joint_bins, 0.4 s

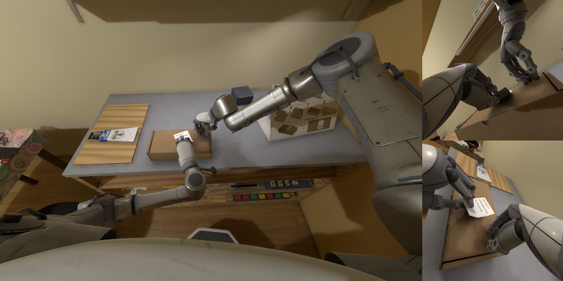R joints 94 26 -121 95 42 -13 67, 606 91 911, -3 -2 -100, 44 90 -4, 12, tips 16 36 134, 25 65 135, 6 64 135, -11 65 131. L joints 16 28 -67 107 -62 -97 95, 530 167 923, 69 34 -64, -57 -29 -77, 0, tips 17 -42 135, 26 -57 136, 7 -57 135, -11 -55 131. Torso joints 802. Base. Head 5 53. Camera 129 8 1493, 60 5 -80, 9 -100 0

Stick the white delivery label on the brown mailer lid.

128 127 128 127 128 129 128 30 128 128 128 128 128 128 128 128 128 128 128 128 131 130 132 132 132 129 123 1 131 103 115 125 142 120 127 135 124 128 130 128 128 128 128 128 128 128
